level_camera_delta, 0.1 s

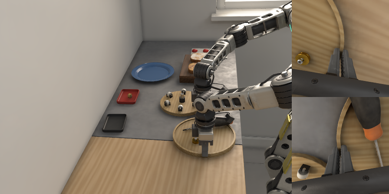R 176 802 1192, 0 100 0, -10 0 -100, 6. L 151 802 961, 0 100 0, -10 0 -100, 6. Base. Camera 1686, -4 50 86, 100 7 0

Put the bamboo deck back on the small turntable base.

R500478502500501500495 L502477503500501500494 B500500500
